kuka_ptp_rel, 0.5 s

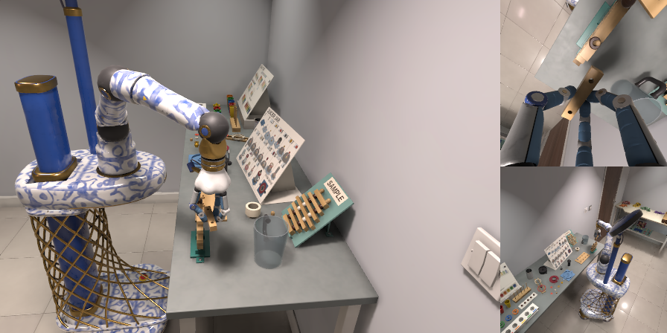R joints 75 46 42 69 -30 75 -44, 403 -450 182, 0 -1 -100, 99 15 0, 14, tips 0 -21 146, 8 8 144, -9 8 143. Torso joints 572. Base. Camera 375 -1176 701, 15 88 -45, 99 -14 5

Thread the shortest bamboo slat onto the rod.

PTP_REL {A1 3.34, A2 -14.70, A3 3.16, A4 19.99, A5 6.70, A6 -6.01, A7 12.00}
GRIP(0.0)
SET_torso({t1 1.5})
